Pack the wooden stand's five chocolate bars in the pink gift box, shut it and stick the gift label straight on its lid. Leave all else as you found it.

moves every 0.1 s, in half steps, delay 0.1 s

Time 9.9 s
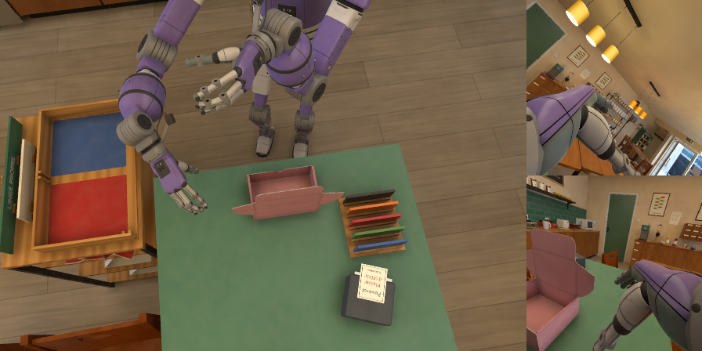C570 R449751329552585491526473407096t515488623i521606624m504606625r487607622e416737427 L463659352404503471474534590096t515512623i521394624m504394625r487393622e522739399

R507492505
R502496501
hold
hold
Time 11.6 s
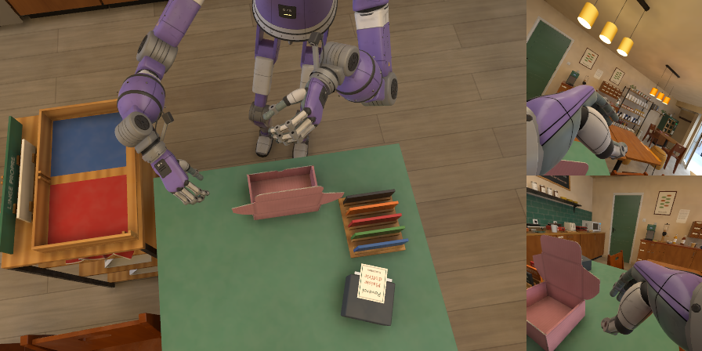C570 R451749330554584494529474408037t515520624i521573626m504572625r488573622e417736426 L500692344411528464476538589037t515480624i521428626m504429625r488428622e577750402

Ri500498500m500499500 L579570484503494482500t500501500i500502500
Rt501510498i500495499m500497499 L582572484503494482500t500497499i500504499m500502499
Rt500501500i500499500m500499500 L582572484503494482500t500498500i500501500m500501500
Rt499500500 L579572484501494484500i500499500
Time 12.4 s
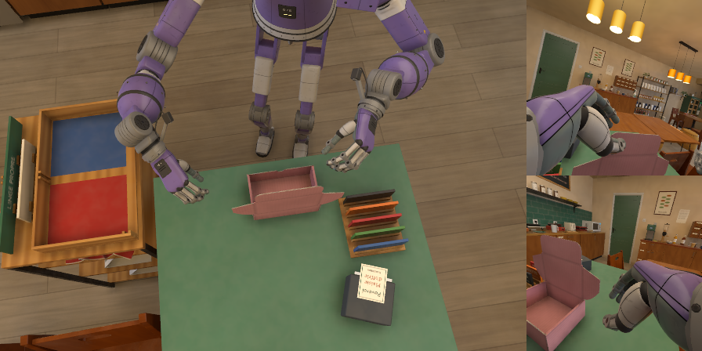C570 R451749330554584494529474408030t515524624i521569625m504569625r488570622e417736425 L536725337425551458479542588028t515475624i521432625m504432625r488431622e613743431

L579572484501494484500
L579572484503494482500
L579570484503494482500
L577572483501494481500
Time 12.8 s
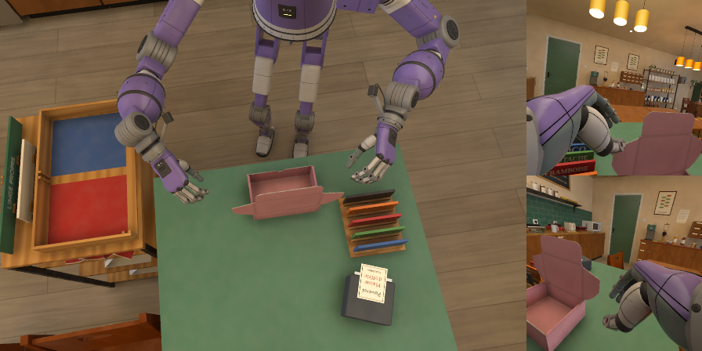C570 R451749330554584494529474408030t515524625i521569625m504569625r488570622e417736425 L551738334432559456480543588028t515475624i521432625m504432625r488431622e619738438

L568574486502492477500
L556574490503490471500
L533566494506488467500
L515558496505488465500
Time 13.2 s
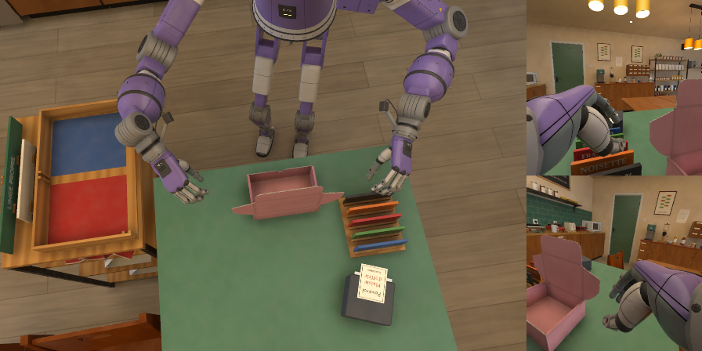C570 R451749330554584494529474408030t515524625i521569625m504569625r488570622e417736425 L566754331445569453483545588028t515475624i521432625m504432625r488431622e622734442

L501548498503488463500
L496542499503488468500
L496524499502492480500
hold
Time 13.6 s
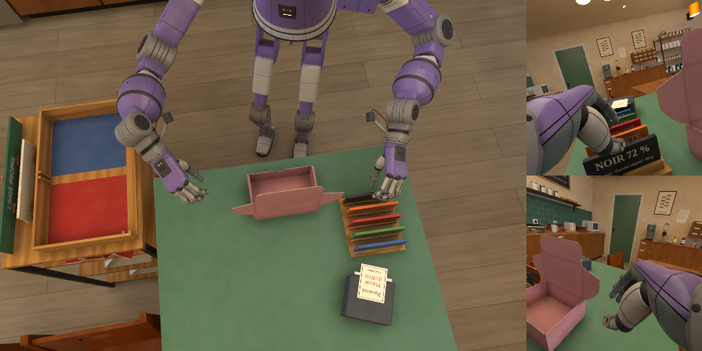C570 R451749330554584494529474408030t515524625i521569625m504569625r488570622e417736425 L568766330470582452487547588028t515475624i521432625m504432625r488431622e614744441

L500500500499500497500
hold
hold
L501516503t500497500i500503500m500503500r500503500e501500503
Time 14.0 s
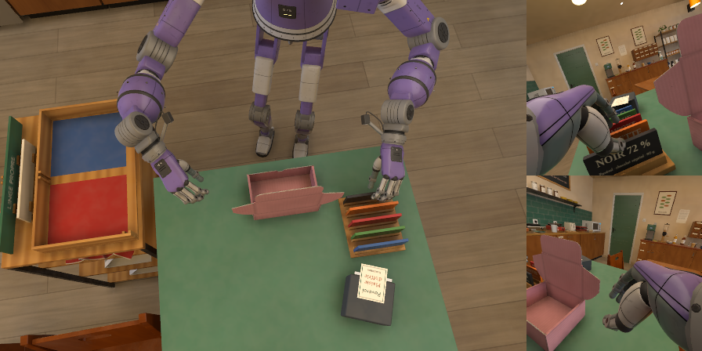C570 R451749330554584494529474408030t515524625i521569625m504569625r488570622e417736425 L569766330472583451488547587028t515475624i521432625m504432625r488431622e614744441

L501532503t500495500i500505500m500505500r500505500
L502540501i500505500r500505500
L502536501t500492498i500504499m500502499
L502524501t500499500i500501500m500501500
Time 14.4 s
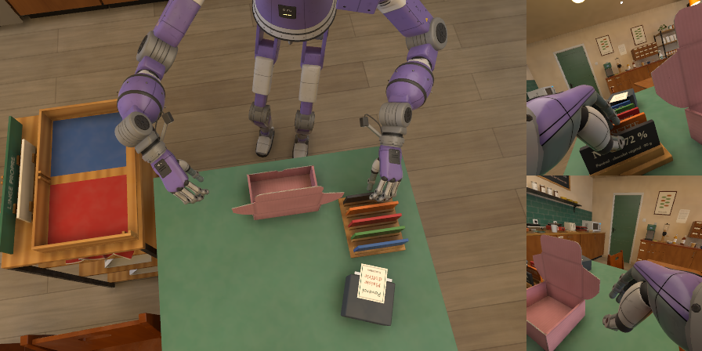C570 R451749330554584494529474408030t515524625i521569625m504569625r488570622e417736425 L569771331472583452488547587020t515471624i521436625m504436625r488435622e613746443

Lt500496499i500503500m500502500
Lt501492497i500506498m500503499
Lt500502500i500499500m500499500
Lt499502501i500501500m500502500r500503500
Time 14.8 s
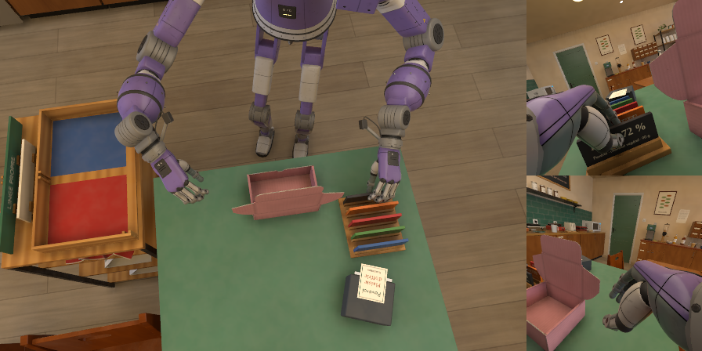C570 R451749330554584494529474408030t515524625i521569625m504569625r488570622e417736425 L569775331472583452488547587011t516465623i521440625m504439625r488437622e612747443

Lt499506502i500497501m500503501r500505500
Lm500504500r500505500
Lm500505500r500505500
Lm500505500r500505500
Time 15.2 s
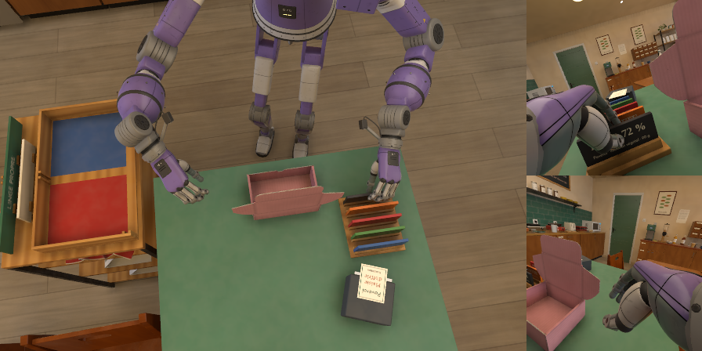C570 R451749330554584494529474408030t515524625i521569625m504569625r488570622e417736425 L569774331472583452488547587015t515469624i521438625m504441625r488441622e612747443

Lm500505500r500505500
Lm500505500r500505500
Lt501494499i500503499m500500499r500501500
Lt501487497i500507499m500501499
